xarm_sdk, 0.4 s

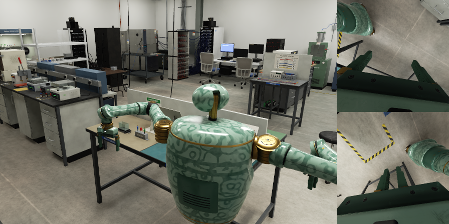R 251 -460 1084, -1 0 -100, -82 57 0, 20. L 29 600 1186, 0 0 -100, 0 100 0, 110. Base. Camera -1039 -275 1839, 86 40 -31, 42 -91 -1
right.set_servo_cartesian([251.2, -460.4, 1084.4, 179.9, -0.4, -124.8])
right.set_gripper_position(154)
left.set_servo_cartesian([29.2, 599.6, 1186.1, -179.9, 0.0, -180.0])
left.set_gripper_position(850)
base.move(0.0, 0.0, 0.0)

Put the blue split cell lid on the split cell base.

right.set_servo_cartesian([251.8, -461.8, 1083.5, 179.8, -0.3, -124.9])
left.set_servo_cartesian([29.9, 597.9, 1187.1, -180.0, 0.0, -180.0])
base.move(9.8, -83.0, 10.0)
